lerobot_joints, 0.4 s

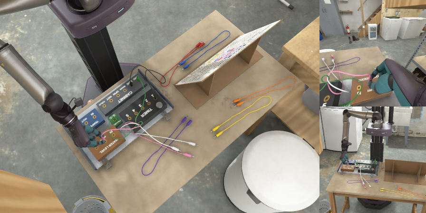R joints 100 90 47 102 -141 -1 88, 422 -259 75, 29 50 -82, 87 -49 0, 0, tips 14 36 124, 16 58 126, 7 45 65, -10 42 57, -22 42 52. Torso joints 866. Base. Camera 845 -233 1149, -33 21 -92, 63 77 -5
{"j1.pos": 100.0, "j2.pos": 90.0, "j3.pos": 47.0, "j4.pos": 102.1, "j5.pos": -140.9, "j6.pos": -1.5, "j7.pos": 88.2, "grip.pos": 0, "thumb_x.pos": 13.7, "thumb_y.pos": 36.4, "thumb_z.pos": 124.2, "index_x.pos": 15.6, "index_y.pos": 58.1, "index_z.pos": 126.4, "middle_x.pos": 6.9, "middle_y.pos": 45.0, "middle_z.pos": 64.6, "ring_x.pos": -9.8, "ring_y.pos": 42.3, "ring_z.pos": 57.1, "little_x.pos": -21.5, "little_y.pos": 41.6, "little_z.pos": 51.7, "t1.pos": 866.5, "forward.pos": 0.0, "left.pos": 0.0, "turn_left.pos": 0.0}

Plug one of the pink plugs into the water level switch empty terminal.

{"j1.pos": 99.3, "j2.pos": 91.2, "j3.pos": 46.6, "j4.pos": 101.2, "j5.pos": -141.3, "j6.pos": -0.3, "j7.pos": 87.1, "grip.pos": 0, "thumb_x.pos": 14.4, "thumb_y.pos": 45.1, "thumb_z.pos": 121.5, "index_x.pos": 17.3, "index_y.pos": 49.3, "index_z.pos": 124.2, "middle_x.pos": 6.8, "middle_y.pos": 45.0, "middle_z.pos": 64.7, "ring_x.pos": -9.9, "ring_y.pos": 42.3, "ring_z.pos": 57.1, "little_x.pos": -21.0, "little_y.pos": 41.6, "little_z.pos": 50.9, "t1.pos": 866.5, "forward.pos": 0.2, "left.pos": 0.0, "turn_left.pos": 0.0}
